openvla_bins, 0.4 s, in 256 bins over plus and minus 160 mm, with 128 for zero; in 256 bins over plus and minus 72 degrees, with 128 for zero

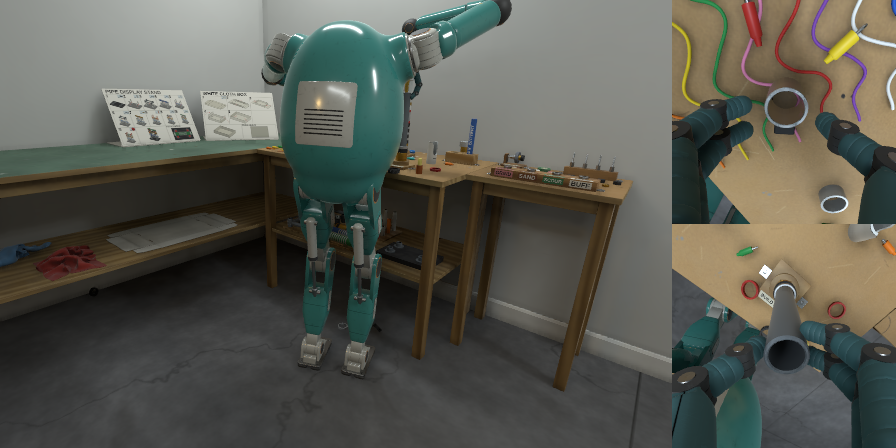R 275 -504 1545, -3 95 31, 100 2 5, 24, tips 0 -21 145, 12 20 146, -12 21 146. L -5 -397 1865, -4 94 33, 91 -10 39, 50, tips 0 34 146, 12 -33 147, -12 -33 147. Base. Camera 1074, 3 -95 -32

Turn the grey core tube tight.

128 128 128 127 158 138 48 128 119 131 128 135 130 128 136 130 128 128 128 128 128 128 103 128 128 128 128 128 128 128 128 128 128 128 128
